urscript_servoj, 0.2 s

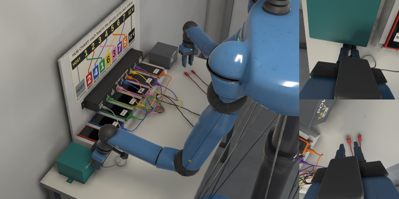R joints 43 33 56 0 -89 -6, 474 -587 852, 0 0 -100, -60 -80 0, 30. L joints 0 9 87 0 -80 0, 548 218 830, 28 0 -96, 1 -100 0, 15. Torso joints 737. Base. Camera -87 1056 2106, 32 -68 -66, -90 -44 1
servoj([0.7497, 0.5736, 0.9777, -0.0036, -1.5537, -0.1040]) # right
rq_move(174) # right
servoj([0.0044, 0.1511, 1.5178, -0.0014, -1.3943, 0.0011]) # left
rq_move(215) # left
set_torso([0.737])
set_base([0.000, 0.000, 0.0000])

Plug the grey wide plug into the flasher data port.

servoj([0.7467, 0.5818, 0.9595, -0.0040, -1.5445, -0.1009]) # right
servoj([0.0051, 0.1639, 1.5010, -0.0007, -1.3761, 0.0001]) # left
rq_move(255) # left
